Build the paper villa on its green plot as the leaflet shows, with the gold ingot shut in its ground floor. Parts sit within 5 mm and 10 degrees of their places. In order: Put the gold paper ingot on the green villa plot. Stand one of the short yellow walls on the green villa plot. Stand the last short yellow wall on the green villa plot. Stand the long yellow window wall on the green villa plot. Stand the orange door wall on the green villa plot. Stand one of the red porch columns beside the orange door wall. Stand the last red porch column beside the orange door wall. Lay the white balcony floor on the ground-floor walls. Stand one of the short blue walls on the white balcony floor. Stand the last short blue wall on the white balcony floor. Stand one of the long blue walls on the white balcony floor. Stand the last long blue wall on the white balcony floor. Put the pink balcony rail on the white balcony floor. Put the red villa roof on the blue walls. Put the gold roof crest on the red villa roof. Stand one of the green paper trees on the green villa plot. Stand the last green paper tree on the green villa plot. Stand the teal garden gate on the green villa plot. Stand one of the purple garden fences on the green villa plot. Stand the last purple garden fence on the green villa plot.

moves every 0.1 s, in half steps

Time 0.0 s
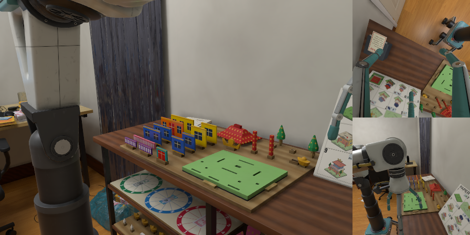C515 R593543373500600500440500580175t500404700i583548700m417548700e538480304

R496496500
B501505501
B504517505
B507533509
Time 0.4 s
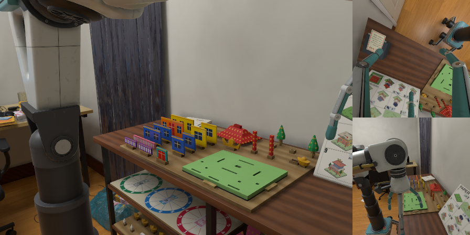C515 R592544377500600501440499580175t500404700i583548700m417548700e537480307

R492494514 B510547512
B512555514
B512555515
B510548513
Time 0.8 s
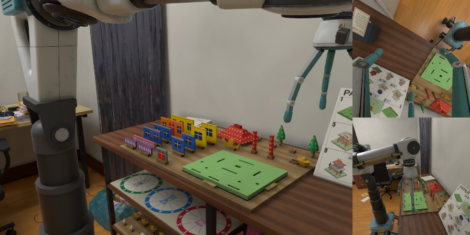C515 R582542407500600500436500577175t500404700i583548700m417548700e532480331

B508534510
B505517506
hold
hold
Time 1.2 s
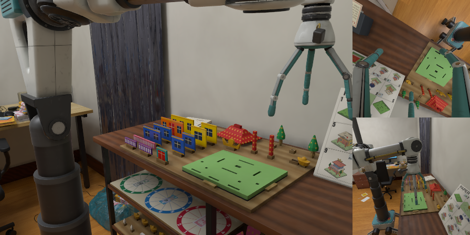C515 R579542415500600499435501576175t500404700i583548700m417548700e529480341

hold
hold
hold
hold
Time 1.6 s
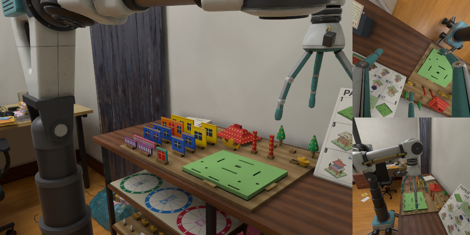C515 R581543413500600500435499576175t500404700i583548700m417548700e529480341

hold
hold
hold
hold
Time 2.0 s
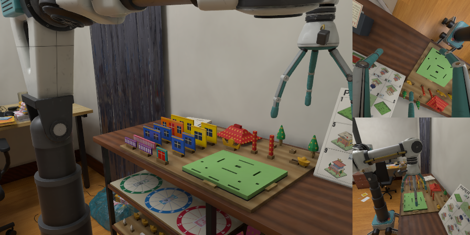C515 R580543414500600500435500576175t500404700i583548700m417548700e529480342

hold
hold
hold
R496498504500498500500
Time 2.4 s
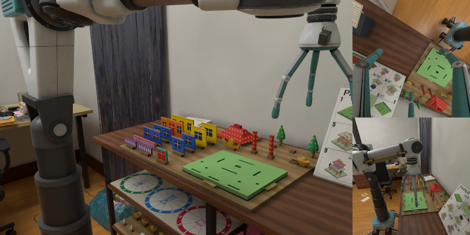C515 R580543414500600500435500576175t500404700i583548700m417548700e529480341

R498504518502492502500
R499516542504480504500
R500530572504464506500e529512547
R499544602506448506500e538514567
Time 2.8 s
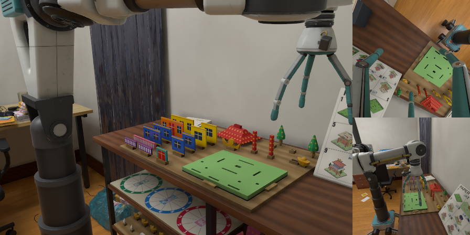C515 R580546421497600502426497567175t500404700i583548700m417548700e532481345

R497550628508434506500e548512591
R494554648508424504500e549510607
R492554660508416502500e549506623
R492550664506412498500e545498633
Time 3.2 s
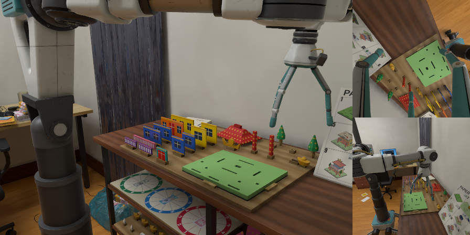C515 R579556446492600503405492529175t500404700i583548700m417548700e540483363

R490544660504410496500e536488635
R492534648502414492500e529478633
R495524632502420490500e519476621
R497514612500430488500e511476608
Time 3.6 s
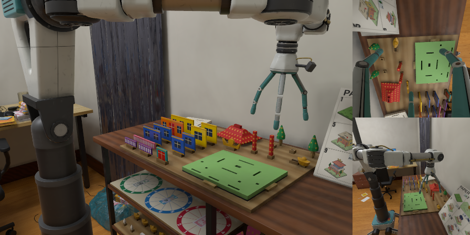C515 R579562470495600501402495481175t500404700i583548700m417548700e546480386

R500508590500442488500e506476590
R500502564498458490500
R499500538500474494500
R498498518500488496500
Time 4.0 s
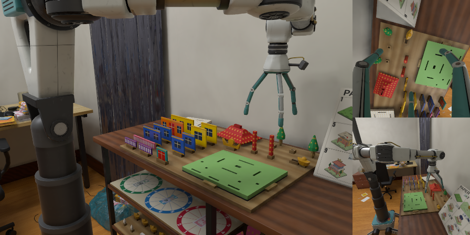C515 R580563480499600500409499458175t500404700i583548700m417548700e546476398

R498498504
hold
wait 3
R494496500
R492494500
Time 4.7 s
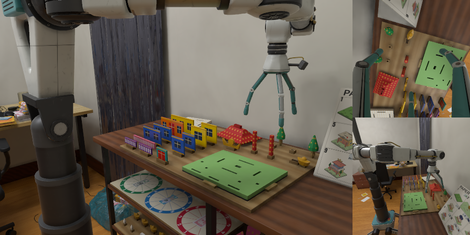C515 R580563481500600500409500458175t500404700i583548700m417548700e546476399

hold
hold
hold
hold
R496480500
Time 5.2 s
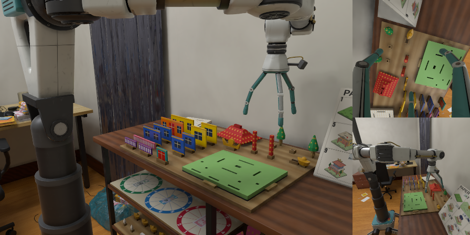C515 R579563480500600500409500458175t500404700i583548700m417548700e546476399

R496460500t500503500i498499500m502499500
R496432502t500508500i493496500m507496500
R496410500t500512500i490494500m510494500
R498392500t500511500i490494500m510494500
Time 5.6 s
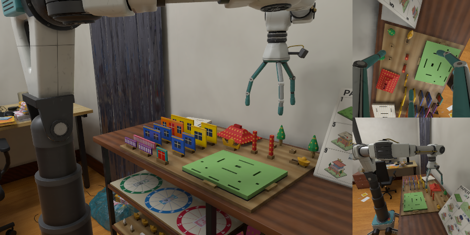C515 R579552481500600500409500458159t500414700i574543700m426543700e546473398

R498386500t500511500i491495500m509495500
R496382500t500511500i490495500m510495500
R498384500t500511500i491495500m509495500
R506400494t500511500i491495500m509494500
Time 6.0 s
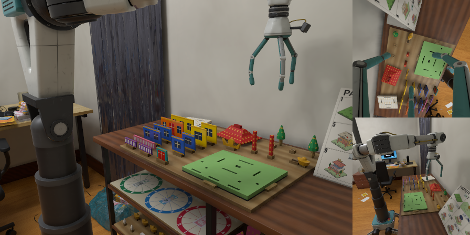C515 R579533480500600500409500458131t500429700i563536700m437536700e546465398

R514426488t500511500i491494500m509494500
R525486481t500511500i491494500m510494500e498492494
R531544477t500511500i490494500m510495500
R535586475t500511500i490495500m510495500
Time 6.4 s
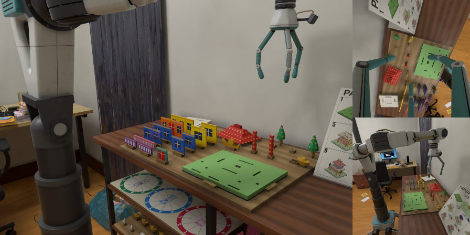C515 R584532477500600500409500458103t500443700i551529700m449529700e545462397

R535602475t500511500i490495500m510494500
R533604477t500512500i490494500m510494500
R531606477t500512500i490494500m510494500
R531606477t500512500i490494500m510494500
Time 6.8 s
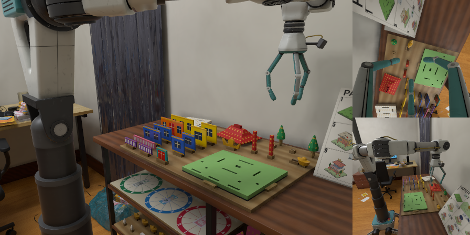C515 R590550473499600500409499458074t500458700i538522700m462522700e546470396

R533606475t500512500i489494500m511494500
R533604475t500510500i489494500m511494500
R533604475t500506500i495497500m505497500
R531604477t500503500i495497500m504497500
